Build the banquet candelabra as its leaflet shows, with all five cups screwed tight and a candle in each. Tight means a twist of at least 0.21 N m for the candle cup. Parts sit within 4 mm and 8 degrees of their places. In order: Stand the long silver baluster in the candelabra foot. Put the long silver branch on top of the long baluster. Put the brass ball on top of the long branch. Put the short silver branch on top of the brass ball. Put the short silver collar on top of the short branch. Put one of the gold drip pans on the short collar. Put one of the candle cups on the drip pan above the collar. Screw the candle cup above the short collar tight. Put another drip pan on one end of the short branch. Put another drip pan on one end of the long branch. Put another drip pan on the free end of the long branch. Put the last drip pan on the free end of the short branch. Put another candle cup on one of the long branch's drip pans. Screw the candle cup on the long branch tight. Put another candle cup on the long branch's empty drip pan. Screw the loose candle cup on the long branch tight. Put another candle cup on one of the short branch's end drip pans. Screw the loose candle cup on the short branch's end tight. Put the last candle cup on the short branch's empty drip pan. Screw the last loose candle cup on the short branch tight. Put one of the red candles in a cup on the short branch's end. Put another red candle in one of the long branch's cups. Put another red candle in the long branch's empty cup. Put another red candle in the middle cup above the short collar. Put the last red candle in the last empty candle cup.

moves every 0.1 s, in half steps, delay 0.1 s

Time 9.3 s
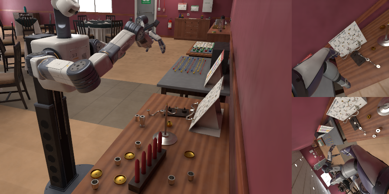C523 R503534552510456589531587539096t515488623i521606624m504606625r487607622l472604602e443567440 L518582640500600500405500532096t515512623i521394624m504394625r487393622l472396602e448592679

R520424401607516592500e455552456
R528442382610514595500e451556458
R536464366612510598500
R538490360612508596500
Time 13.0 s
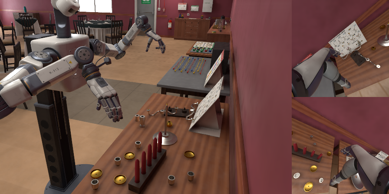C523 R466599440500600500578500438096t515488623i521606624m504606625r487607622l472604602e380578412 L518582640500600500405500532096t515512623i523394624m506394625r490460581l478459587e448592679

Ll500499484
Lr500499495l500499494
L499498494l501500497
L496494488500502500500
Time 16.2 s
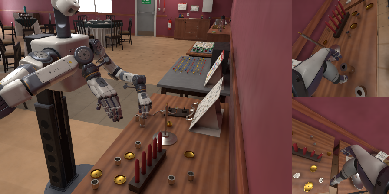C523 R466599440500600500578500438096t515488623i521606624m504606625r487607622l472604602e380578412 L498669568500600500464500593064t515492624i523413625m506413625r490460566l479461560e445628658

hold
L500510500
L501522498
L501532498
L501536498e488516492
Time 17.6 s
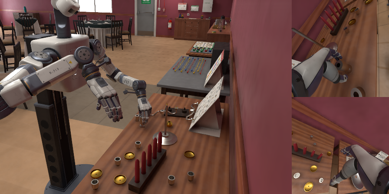C523 R466599440500600500578500438096t515488623i521606624m504606625r487607622l472604602e380578412 L498678568500600500464500593056t515488624i523418625m507418625r490460566l479461560e443631656

Lt500496500i500505500m500505500
Lt500496500i500505500m500505500
Lt500496500i500505500m500505500
Lt500496500i500505500m500505500
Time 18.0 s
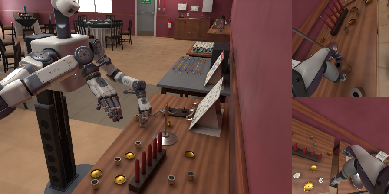C523 R466599440500600500578500438096t515488623i521606624m504606625r487607622l472604602e380578412 L498679568500600500464500593045t515484624i523424625m506423625r490460566l479461560e443631656

Lt500496500i500505500m500505500
Lt500496500i500505500m500505500
Lt500496500i500505500m500505500
Lt500499500i500505500m500505500
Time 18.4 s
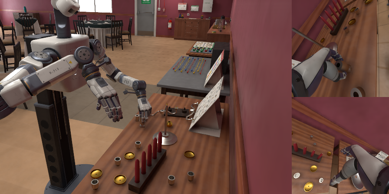C523 R466599440500600500578500438096t515488623i521606624m504606625r487607622l472604602e380578412 L498679568500600500464500593035t515480625i523430625m506430625r490460566l479461560e443631656

Lt500501500i500499500m500505500
Lt500496499i500502499m500502499r500500499l500500499
Lt501489498i500504499m500503498r500500497l500499498
Lt501487498i500505499l501500497
Lm500504498r500500497l501499497
Li499505499r500500497
Lt500490498m500505498r500500497l500500498
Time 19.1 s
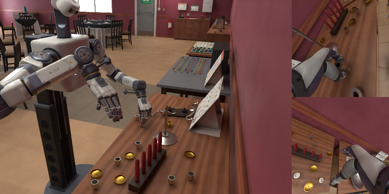C523 R466599440500600500578500438096t515488623i521606624m504606625r487607622l472604602e380578412 L498679568500600500464500593032t515478624i524431625m507432625r490460562l479460556e443631656

Lr500500497l500500498
hold
L500496500t501489498i499506499m499506499r500500497l500499498
L500488500t501488498l500499498
L500480500r500499497l500499498
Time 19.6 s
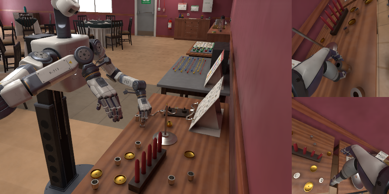C523 R466599440500600500578500438096t515488623i521606624m504606625r487607622l472604602e380578412 L498678568500600500464500593031t515478624i524431625m506432625r491460559l479460553e443631657

L500474500m500506498l500499498
L500470500t501487497i499507498
L500478500t501486497m500507497r499499499l500499499
hold
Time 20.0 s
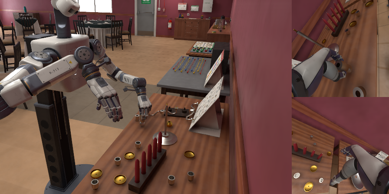C523 R466599440500600500578500438096t515488623i521606624m504606625r487607622l472604602e380578412 L498673568500600500464500593031t515478624i524432625m506432625r490459557l478458551e444630657

Lr499498499
hold
hold
L501482498
L503462495
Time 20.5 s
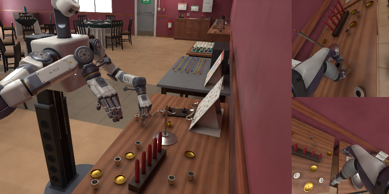C523 R466599440500600500578500438096t515488623i521606624m504606625r487607622l472604602e380578412 L498672568500600500464500593031t515478624i524432625m506432625r490457556l478458551e445630657

L509440489
L515426484
L527412474
L535402466
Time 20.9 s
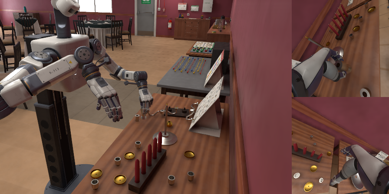C523 R466599440500600500578500438096t515488623i521606624m504606625r487607622l472604602e380578412 L502657564500600500464500593031t515478624i524432625m506432625r490457556l478458551e452628655

L541400460
L544402455
L546402452e579484428
L548404450e578478422
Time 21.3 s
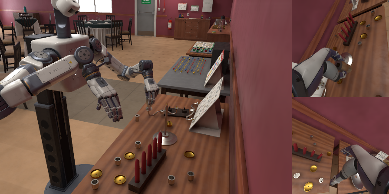C523 R466599440500600500578500438096t515488623i521606624m504606625r487607622l472604602e380578412 L511637555500600500464500593031t515478624i524432625m506432625r490457556l478458551e469625642

L549406448
L551408448
L554412447
L554416447
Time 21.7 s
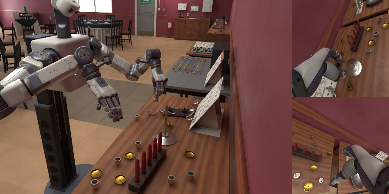C523 R466599440500600500578500438096t515488623i521606624m504606625r487607622l472604602e380578412 L522618544500600500464500593031t515478624i524432625m506432625r490457556l478458551e484617626

L548430450
L541442456t500486497
L533464464
L527484474
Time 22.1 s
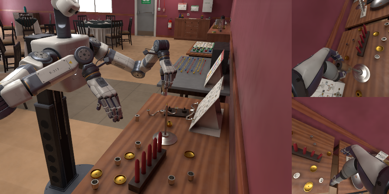C523 R466599440500600500578500438096t515488623i521606624m504606625r487607622l472604602e380578412 L531606535499600500464500593031t515478624i524432625m506432625r490457556l478458551e492608614

L516504487
L506516494
L500514500
hold
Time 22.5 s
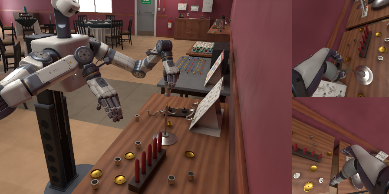C523 R466599440500600500578500438096t515488623i521606624m504606625r487607622l472604602e380578412 L533608533500600500464500593031t515478624i524432625m506432625r490457556l478458551e492608612

hold
hold
L500512500
L500528500
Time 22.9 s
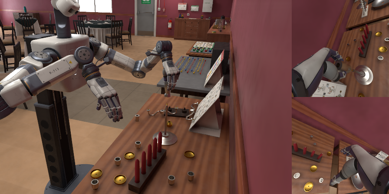C523 R466599440500600500578500438096t515488623i521606624m504606625r487607622l472604602e380578412 L533609533500600500464500593031t515478624i524432625m506432625r490457556l478458551e492608613

L498542499
L499544497
L498538499
L500528500
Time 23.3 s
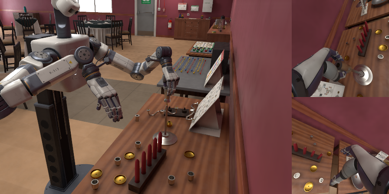C523 R466599440500600500578500438096t515488623i521606624m504606625r487607622l472604602e380578412 L533618533500600500464500593031t515478624i524432625m506432625r490457556l478458551e489613614

L500520500
L500516500
L500514500
L500514500
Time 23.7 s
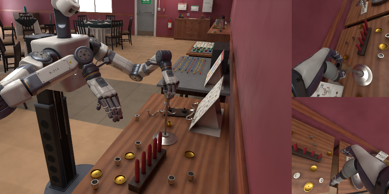C523 R466599440500600500578500438096t515488623i521606624m504606625r487607622l472604602e380578412 L533622533500600500464500593031t515478624i524432625m506432625r490457556l478458551e488615615

L500514500
L498514499
hold
L500502500
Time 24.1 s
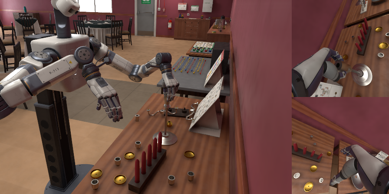C523 R466599440500600500578500438096t515488623i521606624m504606625r487607622l472604602e380578412 L533625533500600500464500593031t515478624i524432625m506432625r490457556l478458551e487616615

hold
hold
hold
L500510500
L500524500
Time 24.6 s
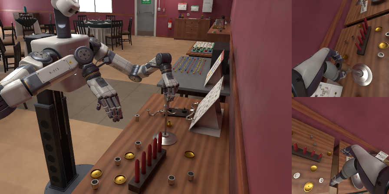C523 R466599440500600500578500438096t515488623i521606624m504606625r487607622l472604602e380578412 L533625533500600500464500593031t515478624i524432625m506432625r490457556l478458551e487617616

L499534502
L500534500
L500528500498500506500
L502522501495500511500
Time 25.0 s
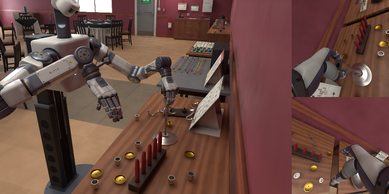C523 R466599440500600500578500438096t515488623i521606624m504606625r487607622l472604602e380578412 L533632533499600500464500593031t515478624i524432625m506432625r490457556l478458551e485619616

L503524502493500517500
L503532502492500523500
L504538501488500528500
L506544502487500530500
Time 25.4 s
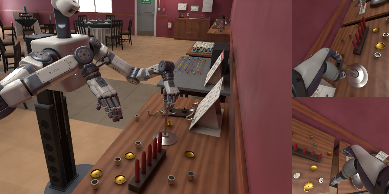C523 R466599440500600500578500438096t515488623i521606624m504606625r487607622l472604602e380578412 L533638533485599494464500593031t515478624i524432625m506432625r490457556l478458551e483622615

L506546502487500530500
L506546502487500530500m501506499
L506542502490500527500
L506536502492500523500
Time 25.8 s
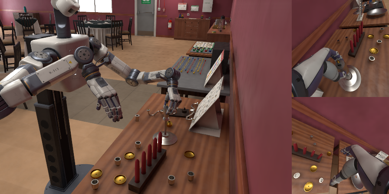C523 R466599440500600500578500438096t515488623i521606624m504606625r487607622l472604602e380578412 L533648533464592486464500593031t515478624i524432625m506432625r490457556l478458551e482624612

L504526501493500517500
L503522502497500512500
L502528501498500506500
L502540501
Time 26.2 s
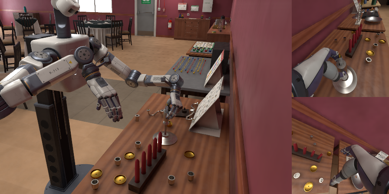C523 R466599440500600500578500438096t515488623i521606624m504606625r487607622l472604602e380578412 L533654533454587482464500593031t515478624i524432625m507432625r490457556l478458551e482624609

L502554501
L502564501
L502560501
L502548501
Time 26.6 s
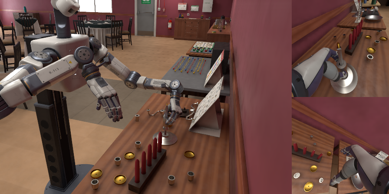C523 R466599440500600500578500438096t515488623i521606624m504606625r487607622l472604602e380578412 L533665533453587482464500593031t515478624i524432625m507432625r490457556l478458551e480627607

L501528498
L500516500
hold
L502500501
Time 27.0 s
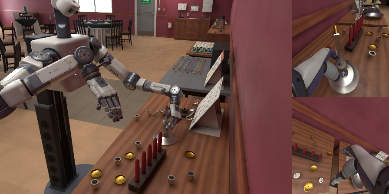C523 R466599440500600500578500438096t515488623i521606624m504606625r487607622l472604602e380578412 L533671533453587482464500593031t515478624i524432625m507432626r490457556l478458551e480627606

hold
Lt502486497m499506498
hold
Lt501493499i499504499m500503499
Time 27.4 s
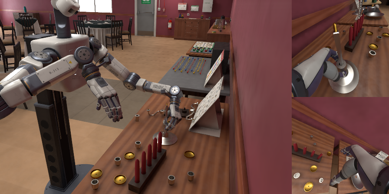C523 R466599440500600500578500438096t515488623i521606624m504606625r487607622l472604602e380578412 L533671533454587482464500593031t515478624i524432625m507432625r490457556l478458551e480627606

Lt499500500i501500500m501500500
Lt499502500i500498500m501498500
Lt500504500i500496500m500496500
L500500500t500509500i500489500m500487500r500501502l500501501
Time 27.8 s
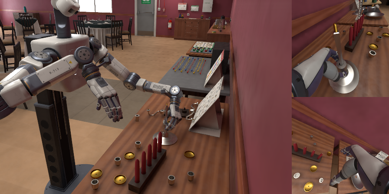C523 R466599440500600500578500438096t515488623i521606624m504606625r487607622l472604602e380578412 L533671533454587482464500593035t515480625i524430625m507431626r490457556l478458551e480627606

Lt500514500i500486500m499485500r501503503l501502505
Lt500508500r500502506l500501503
Lr500501504l501502505
Lt500499500m500499500l500501504
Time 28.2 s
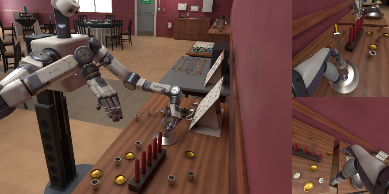C523 R466599440500600500578500438096t515488623i521606624m504606625r487607622l472604602e380578412 L534671533454587482464500593060t515492625i524417625m506416626r490460560l478460555e480627606

Lr500499504l501501504
hold
Lr500500502
Lr500500502l500500501
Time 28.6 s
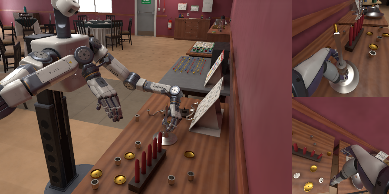C523 R466599440500600500578500438096t515488623i521606624m504606625r487607622l472604602e380578412 L533671533453587482464500593060t515491625i524416625m507416626r490459565l479461559e480627606

Lr500501501
hold
L502498501
L508488503
L514474504
L523458508
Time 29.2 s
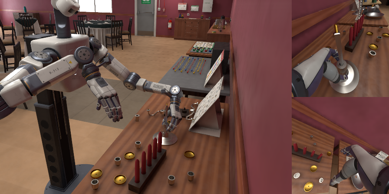C523 R466599440500600500578500438096t515488623i521606624m504606625r487607622l472604602e380578412 L534669533454587482464500593060t515491625i524416625m507416626r490460566l478461560e481626606

L527448513
L536440522503494495500
L542438535508490491500
L550442555511486488500
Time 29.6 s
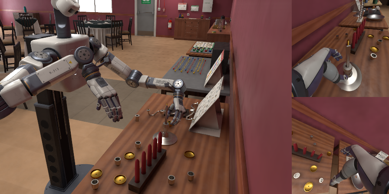C523 R466599440500600500578500438096t515488623i521606624m504606625r487607622l472604602e380578412 L541658537456588482462499592060t515491625i524416625m507416626r490460566l478461560e485621609

L556450571513484484500i500501500m500501500
L557462581517480482500t501495499i499503500m500503499l501500499
L553474583519478479500t501500500i500501500m500501500l501500500
L546484579520476477500t501495500i500503500m500503500l500500499
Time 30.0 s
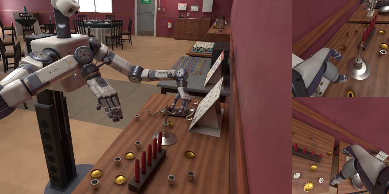C523 R466599440500600500578500438096t515488623i521606624m504606625r487607622l472604602e380578412 L553649552469594487450495586056t515488624i524418625m507417625r490460566l479461559e487616618

L539490571520476477500t500501500i500499500m500499500l500500501
L534494568520476477500
L532498564520476477500m500499500
L531502561521476476500
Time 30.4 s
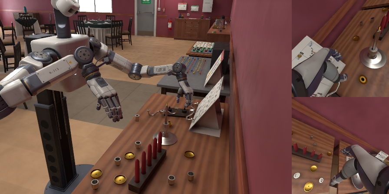C523 R466599440500600500578500438096t515488623i521606624m504606625r487607622l472604602e380578412 L562647568486599497435493575056t515488624i524417625m507417625r490460566l479461560e484616628

L532506560521476476500t500501500l500500499
L531508559518476476500
L530510560518476476500
L532514564520476477500
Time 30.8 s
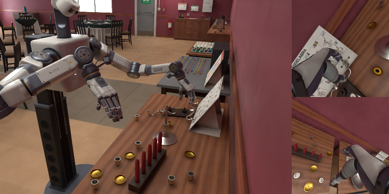C523 R466599440500600500578500438096t515488623i521606624m504606625r487607622l472604602e380578412 L569648581503599510421496561057t515489624i524417625m507417625r490460566l478461559e481616635

L535516566520476477500
L538524573521476476500
L541532580521476476500
L540540581519478479500
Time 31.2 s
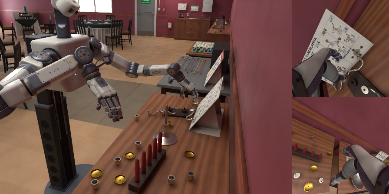C523 R466599440500600500578500438096t515488623i521606624m504606625r487607622l472604602e380578412 L577652597516595526411502546057t515489624i524417625m507417625r490460566l478461559e478617638

L539546579515480481500
L535550566512486486500
L528550552509490489500
L518542534507492493500
